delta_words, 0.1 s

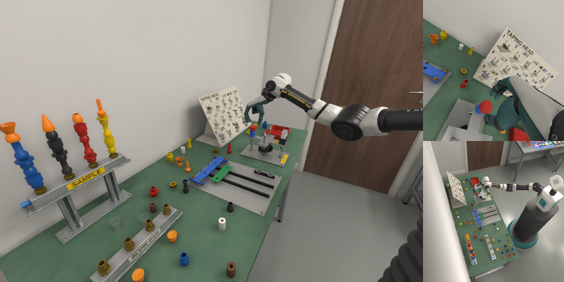R 207 336 897, 0 100 0, -75 0 67, 41, tips 15 18 124, 24 75 125, 5 74 125, -10 42 58, -22 41 52. Base. Camera 510, -1 44 90, 100 1 0

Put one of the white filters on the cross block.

R left 16 up 11 near 43 ccw 6 open 2t500500500i500501500m501502500r500499506l501498506
